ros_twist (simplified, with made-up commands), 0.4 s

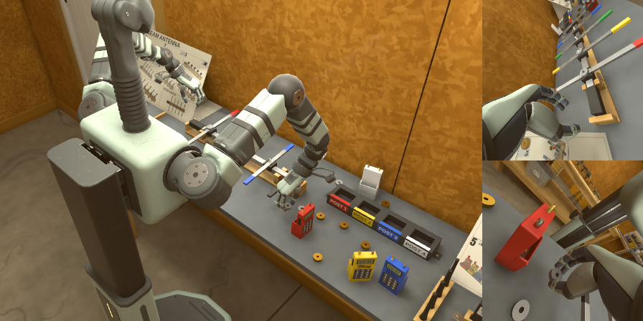R 392 -222 55, 1 1 -100, -96 29 -1, 18, tips 13 25 104, 20 56 105, 5 55 105, -8 35 48. L 520 363 130, 0 0 -100, -50 86 0, 35, tips 13 -16 104, 20 -63 105, 6 -64 106, -8 -34 56. Base. Camera -377 -761 1031, 55 53 -65, 68 -73 -2

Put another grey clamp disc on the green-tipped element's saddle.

right_twist: {linear: {x: 0.053, y: 0.127, z: 0.184}, angular: {x: 0.00, y: 0.02, z: -1.07}}
right_gripper: {position: 0.003}
right_thumb: {thumb_x: 0.000, thumb_y: 0.003, thumb_z: 0.000}
right_index: {index_x: -0.002, index_y: -0.003, index_z: 0.000}
right_middle: {middle_x: 0.000, middle_y: -0.003, middle_z: 0.000}
right_ring: {ring_x: 0.000, ring_y: 0.003, ring_z: -0.002}
left_twist: {linear: {x: 0.000, y: -0.001, z: 0.001}, angular: {x: 0.00, y: 0.00, z: 0.00}}
left_gripper: {position: 0.035}
left_thumb: {thumb_x: 0.000, thumb_y: 0.000, thumb_z: 0.000}
left_index: {index_x: 0.000, index_y: 0.000, index_z: 0.000}
left_middle: {middle_x: 0.000, middle_y: 0.000, middle_z: 0.000}
left_ring: {ring_x: 0.000, ring_y: 0.000, ring_z: 0.000}
cmd_vel: {linear: {x: 0.000, y: 0.000}, angular: {z: 0.000}}
